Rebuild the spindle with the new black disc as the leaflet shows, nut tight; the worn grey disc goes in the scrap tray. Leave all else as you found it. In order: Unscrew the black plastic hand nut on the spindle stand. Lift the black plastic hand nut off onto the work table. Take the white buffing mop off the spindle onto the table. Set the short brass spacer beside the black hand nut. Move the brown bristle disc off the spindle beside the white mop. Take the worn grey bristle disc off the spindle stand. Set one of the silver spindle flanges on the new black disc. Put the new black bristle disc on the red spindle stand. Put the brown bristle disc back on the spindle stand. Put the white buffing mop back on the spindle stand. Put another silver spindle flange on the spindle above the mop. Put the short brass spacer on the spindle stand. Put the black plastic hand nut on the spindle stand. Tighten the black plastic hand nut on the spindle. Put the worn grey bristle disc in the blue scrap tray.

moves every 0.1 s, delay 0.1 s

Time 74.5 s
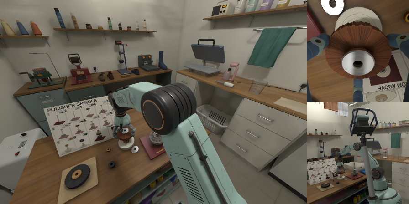C533 R455627361500600501406500534094t500445646i547528646m452528646e509534299

R501515491
R500518492499500500500
R500517495499500500500
R500514498
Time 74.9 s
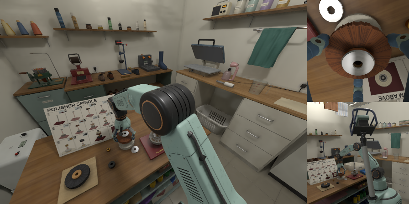C533 R455632358501600499406501534094t500445646i547528646m452528646e509534299

R500510499
R501505500
hold
R500502500
